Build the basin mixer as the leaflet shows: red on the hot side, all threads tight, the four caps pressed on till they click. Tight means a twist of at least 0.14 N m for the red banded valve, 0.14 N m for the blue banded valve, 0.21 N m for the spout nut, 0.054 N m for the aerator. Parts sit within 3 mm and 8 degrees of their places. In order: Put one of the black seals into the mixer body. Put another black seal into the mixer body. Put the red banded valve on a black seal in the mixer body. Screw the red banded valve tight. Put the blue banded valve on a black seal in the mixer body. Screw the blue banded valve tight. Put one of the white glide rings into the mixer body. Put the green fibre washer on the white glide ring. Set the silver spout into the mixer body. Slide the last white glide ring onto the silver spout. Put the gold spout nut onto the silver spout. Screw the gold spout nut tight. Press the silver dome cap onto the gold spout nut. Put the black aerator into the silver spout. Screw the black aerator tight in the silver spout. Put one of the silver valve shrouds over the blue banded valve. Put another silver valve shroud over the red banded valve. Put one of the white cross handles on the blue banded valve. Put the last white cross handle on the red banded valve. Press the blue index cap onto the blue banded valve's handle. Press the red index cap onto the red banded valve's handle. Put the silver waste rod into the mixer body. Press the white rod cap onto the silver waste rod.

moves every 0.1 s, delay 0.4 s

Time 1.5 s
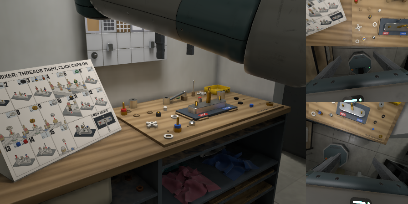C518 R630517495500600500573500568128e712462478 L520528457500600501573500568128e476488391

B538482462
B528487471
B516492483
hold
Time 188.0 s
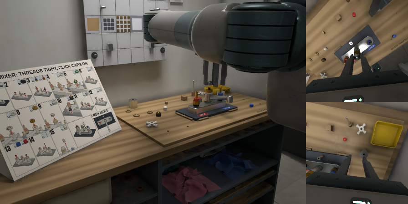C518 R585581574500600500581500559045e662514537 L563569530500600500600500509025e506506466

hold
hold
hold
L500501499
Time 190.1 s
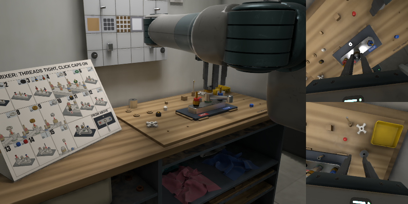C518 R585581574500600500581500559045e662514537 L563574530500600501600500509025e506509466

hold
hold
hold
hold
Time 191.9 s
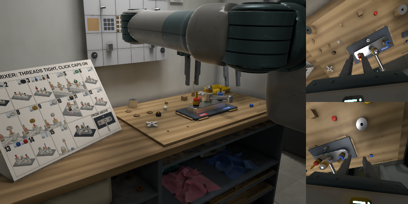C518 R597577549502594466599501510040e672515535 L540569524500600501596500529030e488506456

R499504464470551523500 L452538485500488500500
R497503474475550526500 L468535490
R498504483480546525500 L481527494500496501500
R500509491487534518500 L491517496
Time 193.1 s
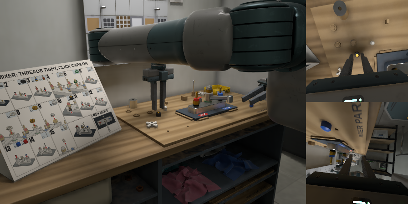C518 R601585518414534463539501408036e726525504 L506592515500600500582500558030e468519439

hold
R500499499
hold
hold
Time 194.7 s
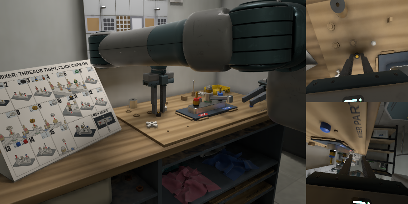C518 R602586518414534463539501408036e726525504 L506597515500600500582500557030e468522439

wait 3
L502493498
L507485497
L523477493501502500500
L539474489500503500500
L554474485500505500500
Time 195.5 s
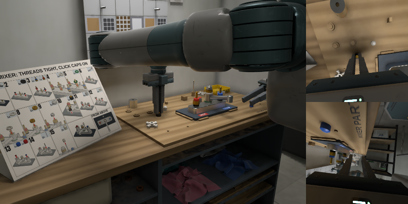C518 R602586518414534463539501408036e726525504 L506597515500600500582500557012e468522438

L561476483500505500500
L564477483500505500500
L566477484500505500500
L566477486499505500500
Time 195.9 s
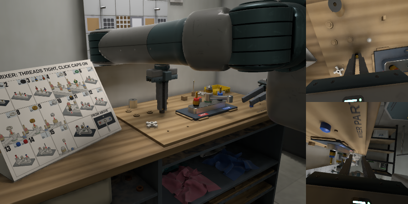C518 R601585518414534463539501408036e726525504 L514590513500600500583500556012e470518441

L567477487499506500500
L567476490500506499500
L567475493500506499500
L566475497500506499500
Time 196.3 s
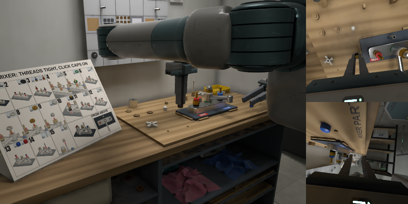C518 R602586518414534463539501408036e726525504 L532584509500600501586500552012e474516446

L566474502500506500500
L566474509500506500500
L565478514500507500500
L562494516500507500500
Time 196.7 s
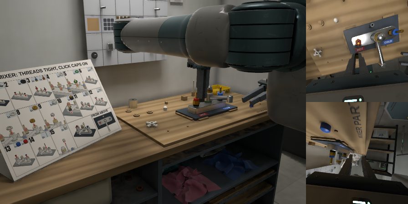C518 R602586518414534463539501408036e726525504 L553577506500600500589500546012e485512455

L556512516501507499500
L542531512
L527542508
L513540504
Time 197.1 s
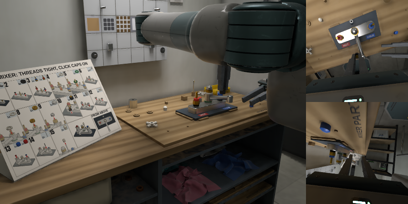C518 R602586518414534463539501408036e726525504 L574569509499600500592501540012e502507464

L506531501
L502518499
L500508499
hold
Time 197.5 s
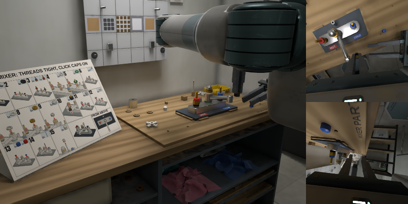C518 R602586518414534463539501408036e726525504 L590576513500600500594500535012e516510470

hold
hold
hold
hold
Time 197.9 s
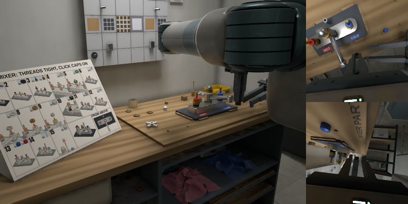C518 R602586518414534463539501408036e726525504 L591584514500600500594500534012e517515470

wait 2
R494501496
R488503494
R481505490
R477506489
R476506488499500500500
R478506489e486510511
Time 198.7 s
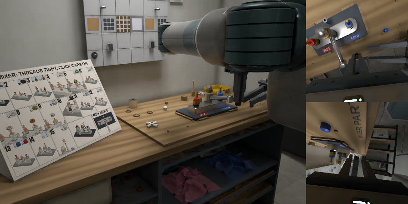C518 R601586518413534464539501408036e726526504 L591584514500600500594500534012e517515470

R482506491
R485504493
R490502495
hold
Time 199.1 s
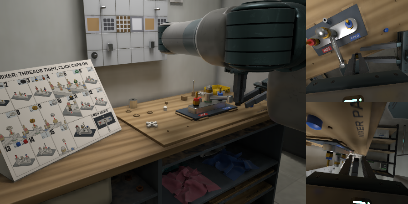C518 R595588515414534463539500408036e723529506 L591584514500600500594500534012e517515470

hold
hold
hold
R500499499501500500464
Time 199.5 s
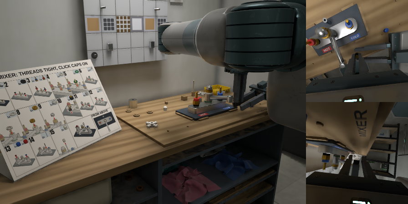C518 R589590513414534463539500408036e719531509 L591584514500600500594500534012e517515470

hold
hold
hold
hold
hold
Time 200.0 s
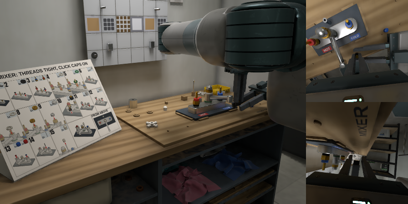C518 R589590513414534463539500408024e719531509 L591584514500600500594500534012e517515470

L500499498500500500522
hold
hold
hold
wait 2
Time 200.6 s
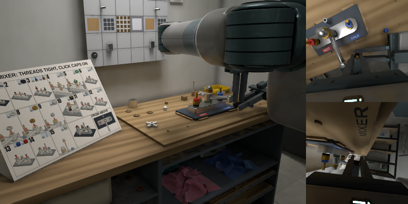C518 R589590513414534463539500408023e719531509 L591584514500600500594500535034e517515470

L500492499
L499483499
L491472501500498500500
L480466505500495501500
L465470510500489500500
R499499498 L455480513500483500500
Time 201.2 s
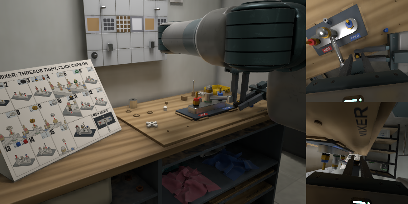C518 R589590513413534463539501408023e719531509 L591582514500600500594500534034e517514470

R495500496500501500500 L450496514500481500500
R491500493500503500500 L454509512500483500500
R486500489500505500500 L467521508500488500500
R482500487500506500500 L481526504
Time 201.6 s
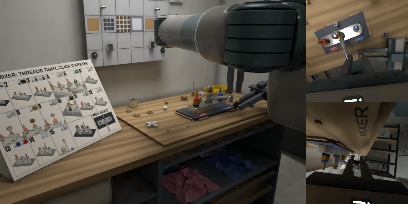C518 R589590513413534463539501408023e719531509 L582573517500600500590500544034e512509468

R479500485500507500500 L491526501
R479500485500507500500 L496521500
R481500486500506500500 L498514499
R485500488500504500500
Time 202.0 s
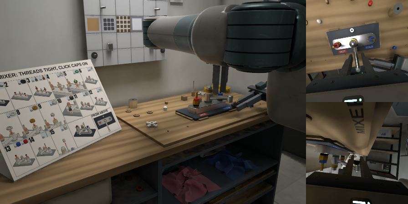C518 R586590511412534466536500407023e719532509 L571577520500600500583500556034e505510466

R491499492500503500500
hold
hold
L500499499500500500466
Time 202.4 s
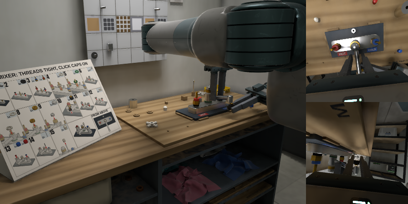C518 R579591506410534473529500404023e717534510 L570584520500600500582500557034e504515465

hold
hold
hold
hold
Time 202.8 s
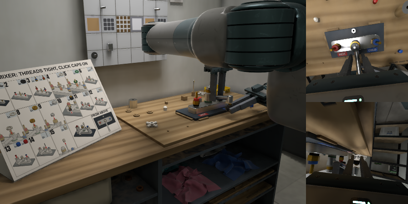C518 R578591506410534474528500404023e716534511 L570584521500600500582500557018e504515465

hold
R499497499
R498496499
R498493498
R499492498
R500491499
R500492499
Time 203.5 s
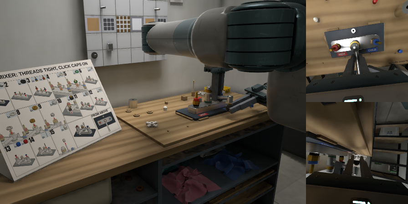C518 R578590506410534474528500404023e716534511 L570584521500600500582500557017e504515465

hold
R500495498500499500500
R500496498500495500500
R500496498501490501500
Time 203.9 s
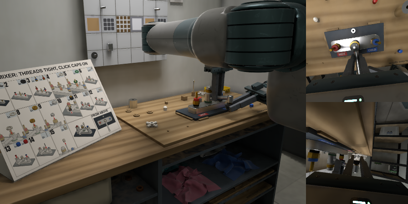C518 R578588506410534474528500404023e717533511 L570584521500600500582500558017e504515465

R500496498501487501500
R500496498501485501500
R500496498501485501500
R500496498501486501500e483503512
